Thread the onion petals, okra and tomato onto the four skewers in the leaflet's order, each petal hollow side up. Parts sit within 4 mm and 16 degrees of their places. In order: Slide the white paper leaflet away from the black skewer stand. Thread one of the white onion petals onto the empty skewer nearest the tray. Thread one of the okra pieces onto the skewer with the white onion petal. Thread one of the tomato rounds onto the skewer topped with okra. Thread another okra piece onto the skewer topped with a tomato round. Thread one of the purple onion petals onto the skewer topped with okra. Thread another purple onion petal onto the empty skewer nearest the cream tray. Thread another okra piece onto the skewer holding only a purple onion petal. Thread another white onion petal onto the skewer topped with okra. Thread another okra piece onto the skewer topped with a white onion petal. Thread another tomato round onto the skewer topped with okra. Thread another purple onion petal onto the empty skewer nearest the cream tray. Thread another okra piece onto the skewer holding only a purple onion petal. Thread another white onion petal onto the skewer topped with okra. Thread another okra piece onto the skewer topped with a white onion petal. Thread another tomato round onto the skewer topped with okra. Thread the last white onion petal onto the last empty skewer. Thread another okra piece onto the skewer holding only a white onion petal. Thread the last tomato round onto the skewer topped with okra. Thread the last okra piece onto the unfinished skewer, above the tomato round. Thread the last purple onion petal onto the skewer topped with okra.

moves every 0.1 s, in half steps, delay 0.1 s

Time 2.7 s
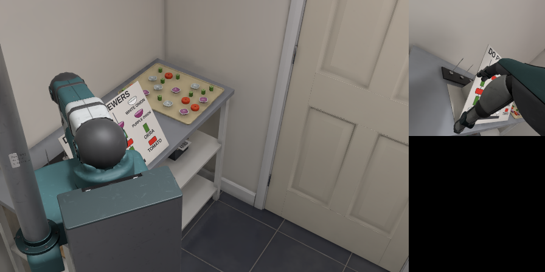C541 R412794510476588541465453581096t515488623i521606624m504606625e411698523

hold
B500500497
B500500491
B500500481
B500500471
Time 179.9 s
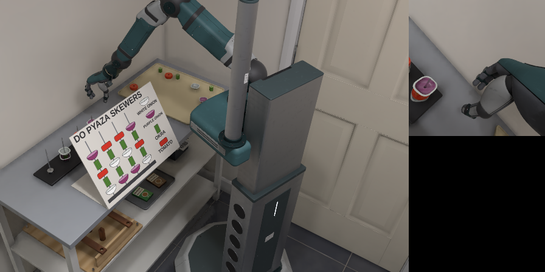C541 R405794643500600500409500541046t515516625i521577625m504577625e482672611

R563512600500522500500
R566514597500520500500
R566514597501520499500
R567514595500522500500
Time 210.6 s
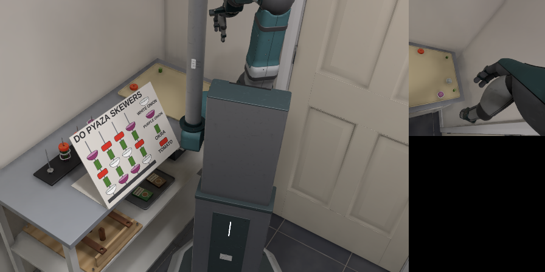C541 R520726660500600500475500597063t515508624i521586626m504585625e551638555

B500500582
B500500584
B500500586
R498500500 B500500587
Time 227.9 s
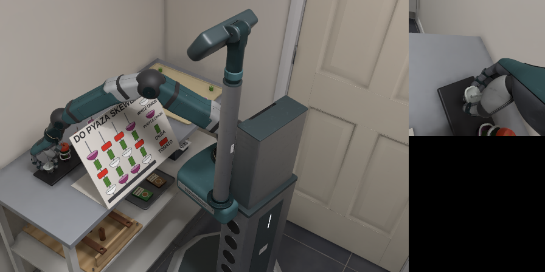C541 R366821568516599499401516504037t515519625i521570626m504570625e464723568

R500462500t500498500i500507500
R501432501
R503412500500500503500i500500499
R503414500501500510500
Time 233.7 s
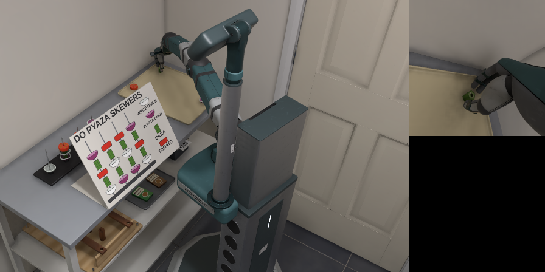C541 R458826750500600500464500593027t516526625i521568626m504568625e504755644

R500508500t500505500i500494500m500495500
Rt500505500i500494500m500495500
Rt500505500i500494500m500495500
R500500500t500501500i500499500m500495500
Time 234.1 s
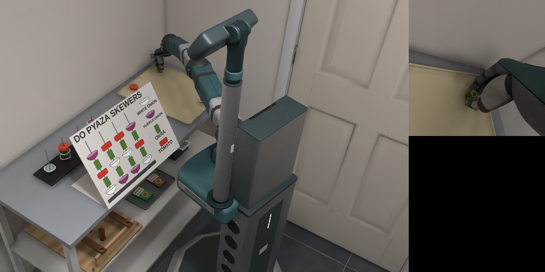C541 R458827750500600500464500593016t515531625i522562626m504562625e504756644

Rm500495500
Rt500500499m500494500
Rm500494499
R500498500m500494499
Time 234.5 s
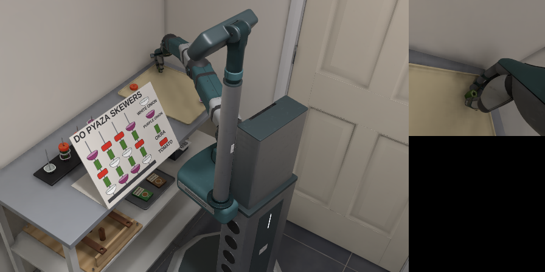C541 R458827750500600500464500593013t515530625i522561626m504556626e504756644

R500484500t500505499i499496499m500499499
R499466499t500508498i499495498
R495446491500498500500t500507499
R490434480500496500500i500496499m500499499
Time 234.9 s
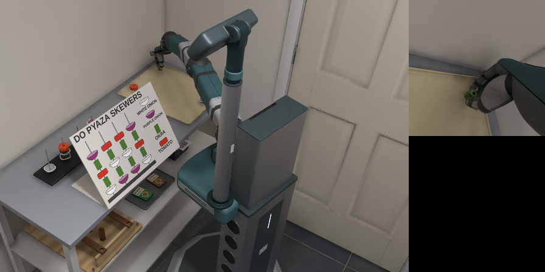C541 R458823750500600500464500593010t515532624i521560625m504554625e504755643

R479434462500494500500t501506499i500495499
R468442443500492500500t501507498m501498499
R453452424499490499500
R447462411499488499500
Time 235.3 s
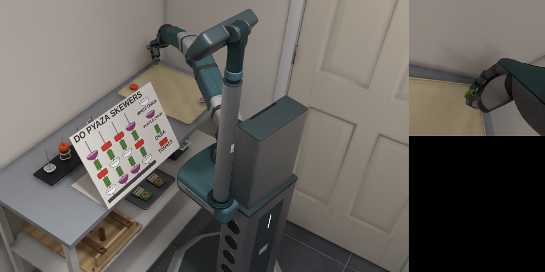C541 R453810741500600501460499591010t515532624i521560626m504554625e503739638

R442472402499486499500t502507498i499494498
R440478400499484499500t502508498m500497499
R440480400499484499500t502509498i499493498
R440480400499484501500i500493498
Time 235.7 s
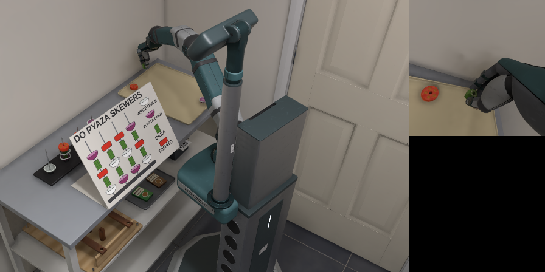C541 R441804721500600501450500586010t515532624i521560626m505554625e500723627

R439480399499484501500
R439480399497484500500t501508498i500494498m500498499
R439482399499482499500
R439482399499482499500t501509498
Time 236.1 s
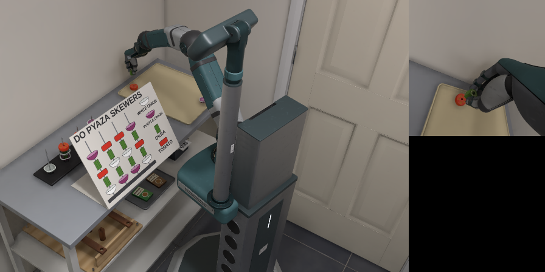C541 R429800700500600500440500580009t515533624i522560626m504554625e498713616

R439482399500482500500
R441482397500482500500
R442484396499480499500t501508498
R442484396499480499500
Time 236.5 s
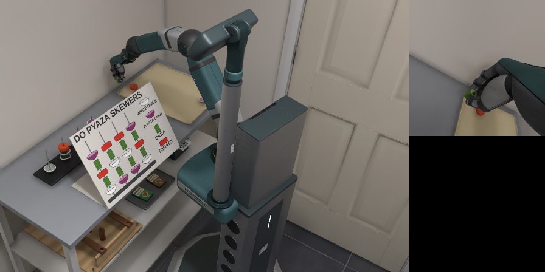C541 R417796679500600501429499571009t515533625i522560626m504554625e496706605

R444488395499480501500t502509497
R444488392499480501500
R444488392499480501500
R445488393499480499500
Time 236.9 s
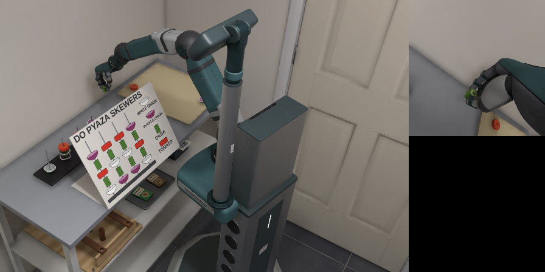C541 R406794658500600500420500560009t515533624i522560626m504554625e495703596

R447490392499480499500
R448490391500478500500
R450492389500478500500
R450492389499480501500
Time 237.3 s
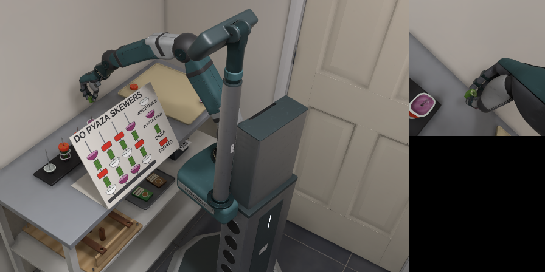C541 R395792636500600501411500547009t515533624i522560626m504554625e493701589

R450494389499480501500
R450494389500478500500
R452494390500478500500
R454496388500480500500
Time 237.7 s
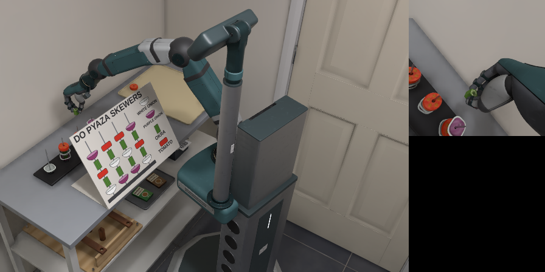C541 R385790614500600500405500532009t515533624i522560626m504554625e490701582

R454496388499480501500
R454498388500480500500
R455498387500480500500
R458500390500480500500t501508498
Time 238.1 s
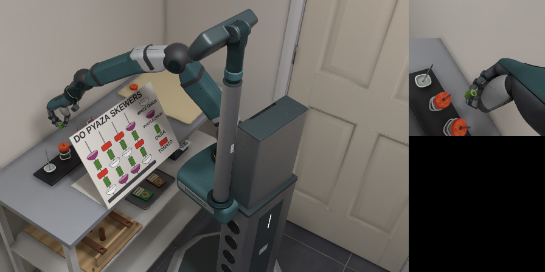C541 R375790591500600500402500518009t515533624i522560626m504554625e485702576

R460502399499482501500t501507498
R465506413499486501500t501508498
R478512439499490501500t501507498
R489516464t501506498i499495498m500498499
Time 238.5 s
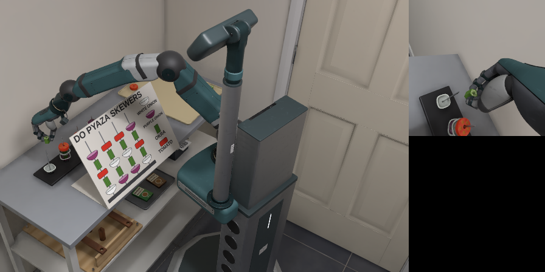C541 R368790572500600500400500506009t515533624i522560626m504554625e480706570

R495510483
hold
hold
hold
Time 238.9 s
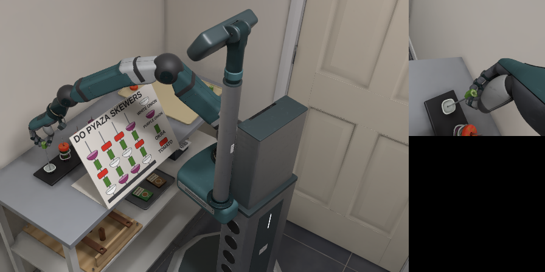C541 R367792569500600500400500505010t515532624i521560625m504554625e478707568

R501504501
R503510503
R501516504
R500518503
R500522500500500497500
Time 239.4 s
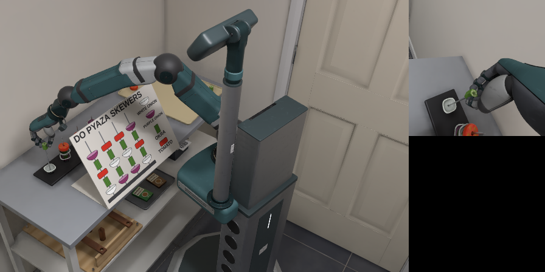C541 R367794569500600500400500505010t515532624i521560625m504554625e478708568

R499528499500500494500
R497534500499500487500
R496538501500500482500
R496542501500500482500
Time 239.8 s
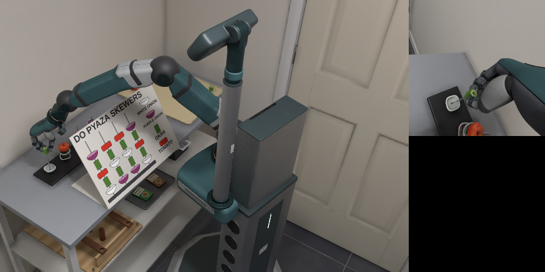C541 R367800569505600500400505505010t515532624i521560625m504554625e474711568

R497544500499500484500
R499544501
R500544500500500497500
R500542500
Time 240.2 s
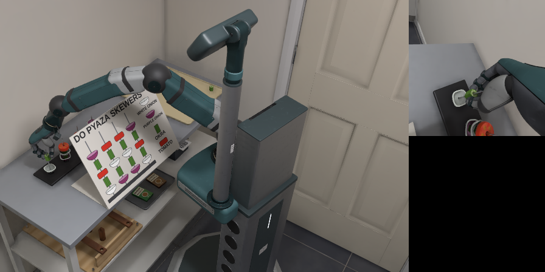C541 R366809569515599499401516505010t515532624i521560625m504554625e468718569

R500538500
R500534500
R500530500
R501522501
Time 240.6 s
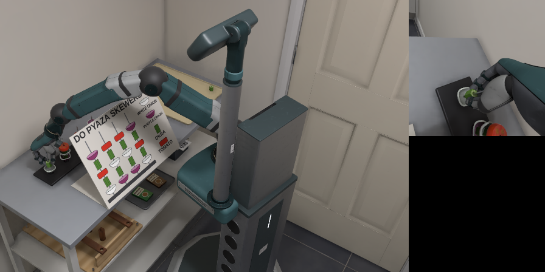C541 R366817569516599499401516505010t515532624i521560625m504554625e466721569

R501514501i500496500m500499500
hold
hold
hold
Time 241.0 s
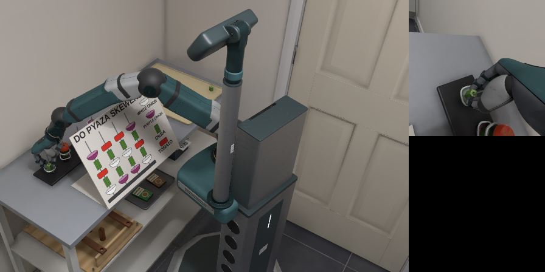C541 R366820569516599499401516505010t515532624i521560626m504554625e465722569

R500500500t501505499i500497499
R500498500t500502500i500499500m500499500
Rt500499500i500501500m500501500
R500494500t500497500i500504500m500504500
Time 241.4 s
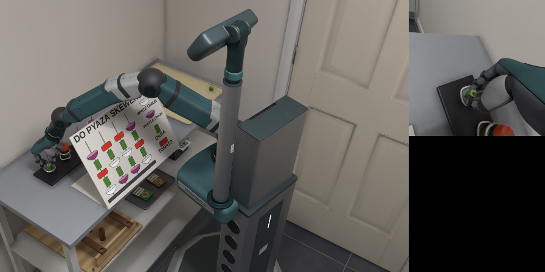C541 R366820569516599499401516505010t515532624i522560626m504554625e465722569

R500480500t500495500i500505500m500506500
R500462500t500484500i500517499m500521500
R501432501500500503500t500477500i500523499m500524500
R503406500500500506500t500483500m500519500
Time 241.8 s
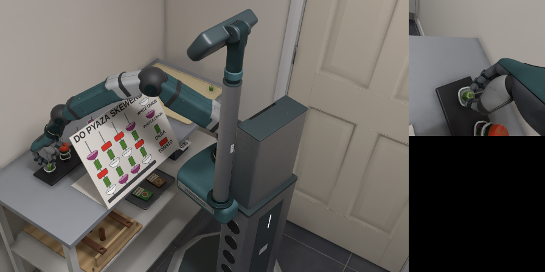C541 R366816569515599499401515505024t515525625i522567626m504562625e466720569

R506392500502500517500m500513500
R507392505503500527500
R512406519500502521500
R518424535500506508500
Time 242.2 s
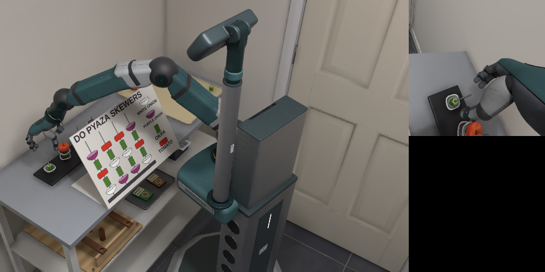C541 R367796570504600500400504505061t515509624i522586625m504584625e476709568

R524448557500510500500i499500500
R533468576499514499500
R540484593500516500500
R545496605500518500500
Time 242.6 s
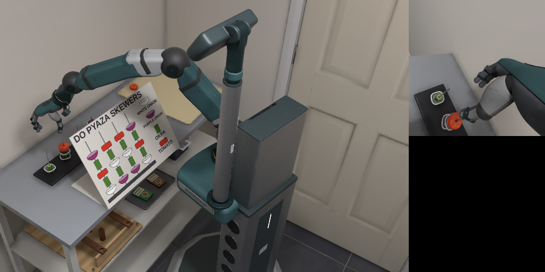C541 R371783580500600500401500512062t515508624i521586625m504585625e484703571

R546502609500520500500
R549504609499520499500
R548504610500520500500
R549504612500522500500
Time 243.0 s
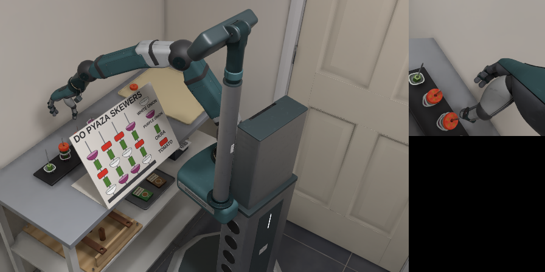C541 R381783602500600500403500526062t515508624i521586625m504585625e490699577

R549506612501522499500
R549508612501520499500
R549510612501520499500
R549512612500522500500
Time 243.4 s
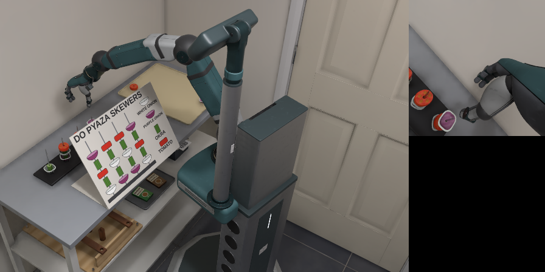C541 R391784624500600500408500540062t515508624i521586625m504585625e494699583

R550514611500522500500
R550516611500522500500
R550518611500520500500
R549520609501520499500
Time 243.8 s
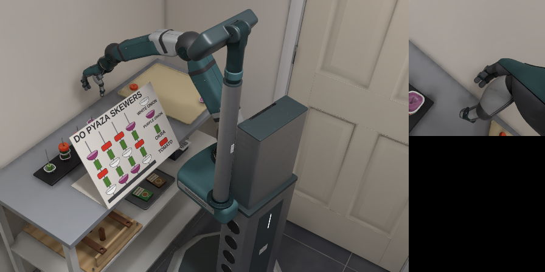C541 R401787646500600500416500554062t515508624i521586625m504585625e495700590

R549522609501520499500
R551526608500520500500
R548528608501520501500
R549532606501518501500
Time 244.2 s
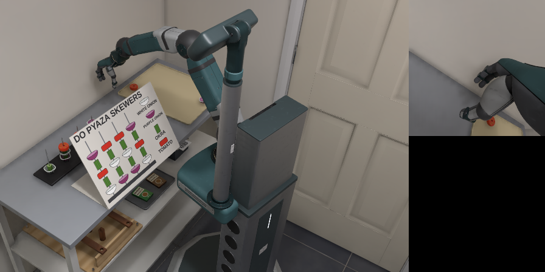C541 R410792668500600499425501566062t515508624i521586625m504585625e495704599

R548536605501518499500
R548538605501516499500
R548540602501516499500
R547546598501516501500
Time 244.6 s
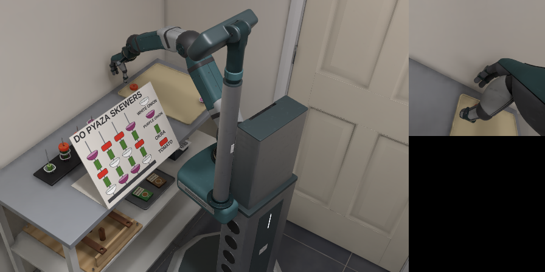C541 R420799690500600499434501575062t515508624i521586625m504585625e495711610

R542552589501514501500
R535558576501512501500
R525562552
R515562529501504501500
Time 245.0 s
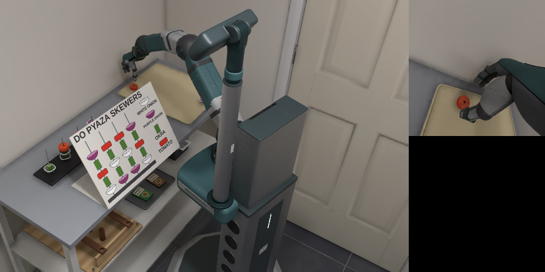C541 R428810708500600499442501582062t515508624i521586625m504585625e495721621

R506552513
R503538503500500500500
R501518501
R500504500
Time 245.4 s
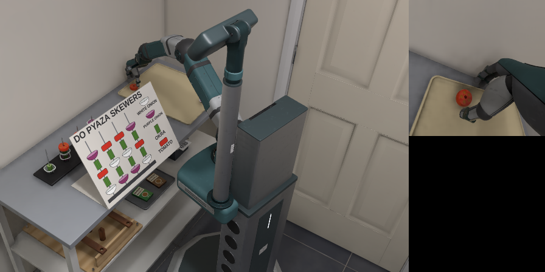C541 R430821712500600500444500583062t515508624i521586625m504585625e493727626

hold
hold
R499504501t500505500i500494500m500495500
R496510504
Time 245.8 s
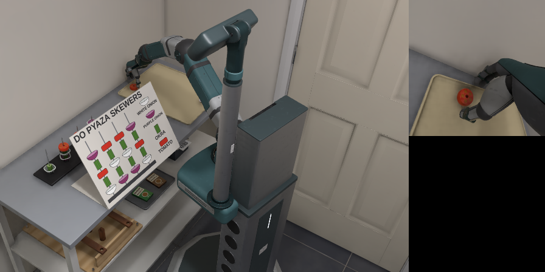C541 R430822712500600500444500583062t515508624i521586625m504585625e493727626

R496516504m500495500
R496518504t500504500i500495500m500495500
R497518503t500504500i500495500m500495500
R499518501t500504500m500497500
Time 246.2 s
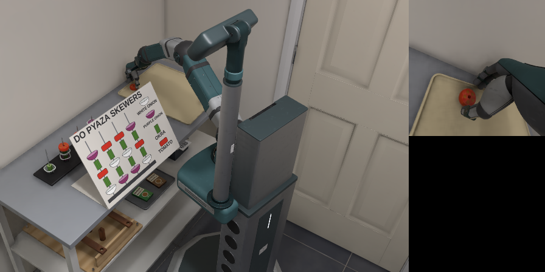C541 R429825713500600500444500583049t515514625i521578625m504578625e492730627

R503514497t500501500i500499500
R509508495t500505500i500497500m500498500
R513502494t500501500i500499500m500499500
R512500495t500506499i500496499m500498499
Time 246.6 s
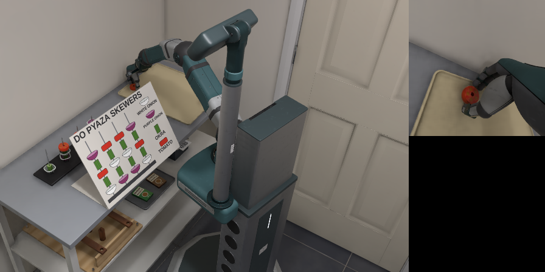C541 R430827712500600500444500583042t515518625i521575625m504575625e492731627

R510500494t500499500i501501500m500501500
R510500493500502500500t500499500
R507504496
R501510499500500500500
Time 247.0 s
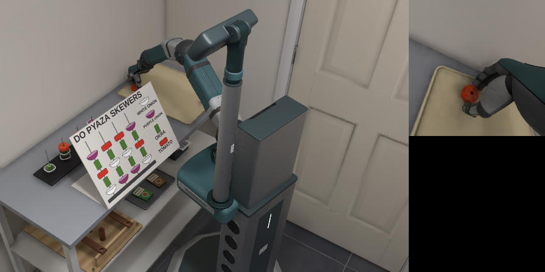C541 R432827711500600500444500583042t515518624i521575625m504576625e493729627

R500510500
R500506500
hold
hold
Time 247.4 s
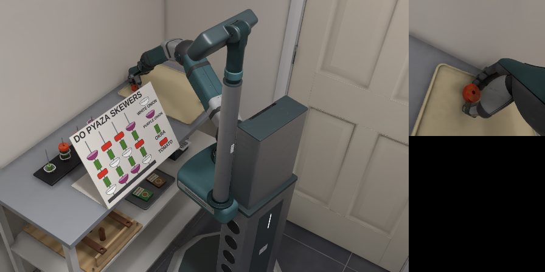C541 R432829711500600500444500583042t515518624i522575625m504576625e493729627

hold
Rt500505500i500496500m500495500
hold
Rt500505500i500496500m500495500
Rt500501500i500496500m500495500
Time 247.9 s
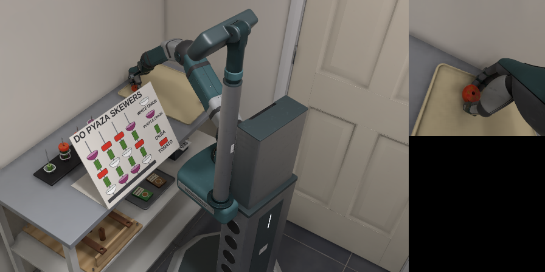C541 R432829711500600500444500583035t515522624i522572625m504572625e493729627

Rt500499500i500501500m500495500
Rm500495500
Rt500502500i500499500m500499500
Rt500507499i499496499
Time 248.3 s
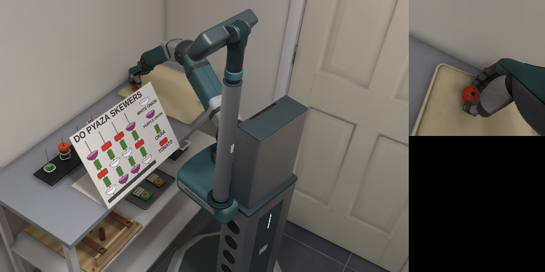C541 R432829711500600500444500583034t515520625i522572625m504567626e493729627

Rm500500499
R500492500i500497500m500498499
R500478500i500496500
R497458497t500506499m500497499
R493440490500498500500t500507499i500495499
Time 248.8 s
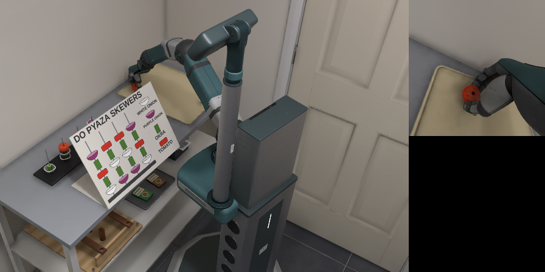C541 R432826711500600500444500583032t515522624i521571625m504568625e493728627

R484434476500496500500
R473436460500492500500
R461446441500490500500t501507499
R449452428500486500500
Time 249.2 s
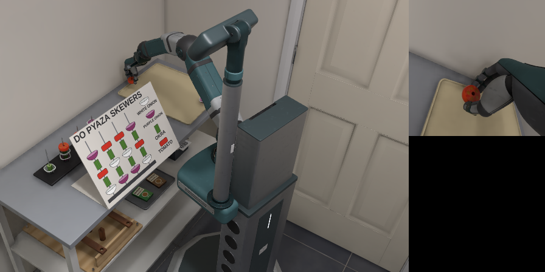C541 R428813705500600500441500581032t515522624i521570625m504568625e494721621

R442462417499484499500
R439470410499482499500
R437474409500482500500
R437474409500482500500
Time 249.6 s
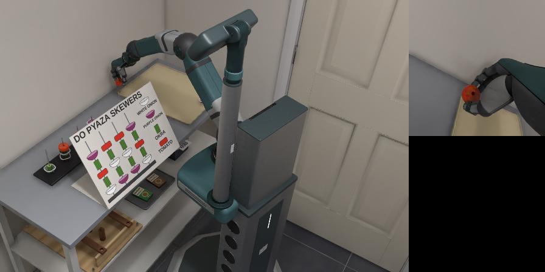C541 R416805688500600500432500573032t515522624i521570625m504568625e493714612

R436476407497482500500
R436476407497482500500t500508498
R437476406500482500500t500507499
R440478403500482500500t500508498
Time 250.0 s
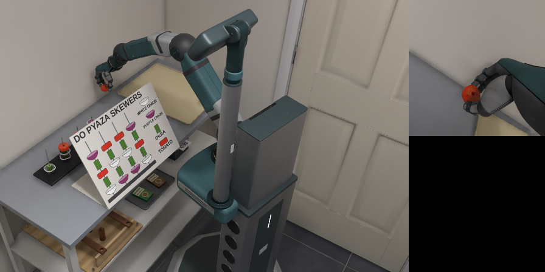C541 R404800669500600500423500563032t515522624i521570625m504568625e490710604

R443480400500482500500t501507499
R445480399500482500500
R448484399500480500500
R451484397500480500500
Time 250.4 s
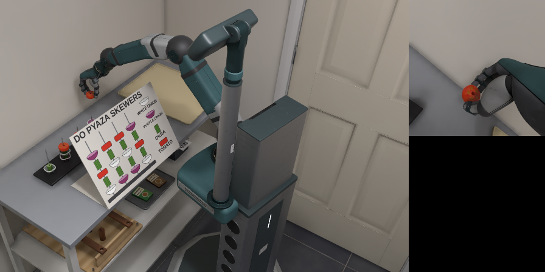C541 R392796649500600500415500552032t515522624i521571625m504568625e487707596

R452486395499482501500
R455486393499482501500
R458490393500480500500t500507499
R459490391500480500500
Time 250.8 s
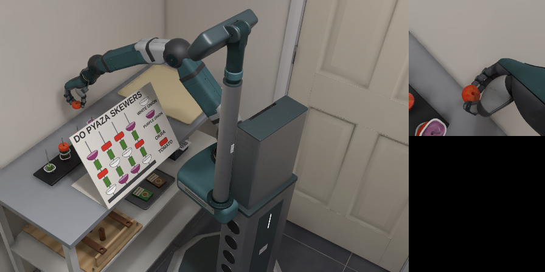C541 R383793628500600500408500540032t515522624i521571625m504568625e485705588

R462492392500480500500t500509498i499495499
R464492390499482499500t500508499
R468494389499482499500t500507499
R470496388499480501500
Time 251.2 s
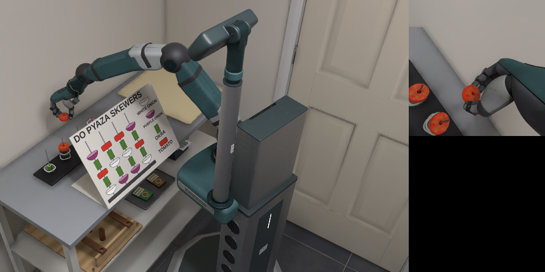C541 R375792606501600500404500526032t515523624i521571625m504568625e483705581

R472498388499480501500i500496499
R472498388500480500500
R476502395500482500500
R480506405499484501500
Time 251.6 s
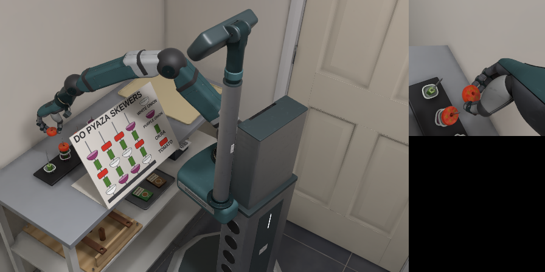C541 R369791583500600501401500512032t515522624i521571625m504568625e480706573

R486510427499488501500
R491514454
R497514476
R499508490500498500500
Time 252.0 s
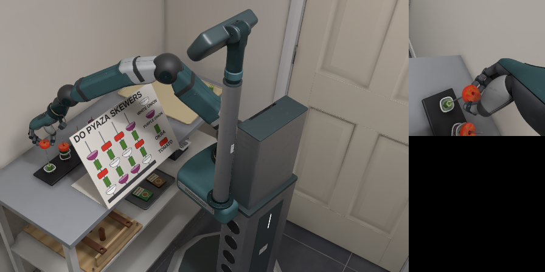C541 R367794570500600500400500505032t515522624i521571625m504568625e478708569

hold
hold
R501502499
R501508499
R501512499
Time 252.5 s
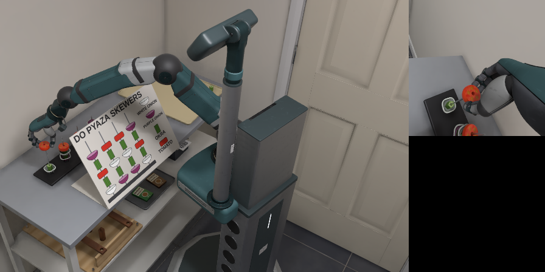C541 R367794570500600500400500504032t515522624i521571625m504568625e477708568

R500516500499500499500
R499522501500500494500
R497528500499500490500
R497534500498500483500
